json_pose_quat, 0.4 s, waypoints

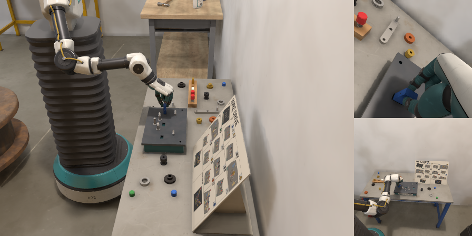R 469 -485 903, -1 1 -100, 99 -14 -1, 0, tips 15 36 124, 16 58 125, 7 45 62, -10 43 56, -22 42 51. Base. Camera 426 -1743 1696, 6 82 -57, 100 -8 0
{"arm": {"position": [0.469, -0.485, 0.903], "rotation": [0.004, -0.755, -0.655, 0.000], "gripper": 0.000, "thumb": [0.015, 0.036, 0.124], "index": [0.016, 0.058, 0.125], "middle": [0.007, 0.045, 0.062], "ring": [-0.010, 0.043, 0.056], "little": [-0.022, 0.042, 0.051]}, "base": [0.000, 0.000, 0.000]}

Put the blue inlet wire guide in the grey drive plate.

{"arm": {"position": [0.469, -0.484, 0.892], "rotation": [-0.001, -0.758, -0.652, 0.000], "thumb": [0.017, 0.046, 0.121], "index": [0.018, 0.047, 0.121], "ring": [-0.010, 0.043, 0.055], "little": [-0.021, 0.042, 0.051]}}
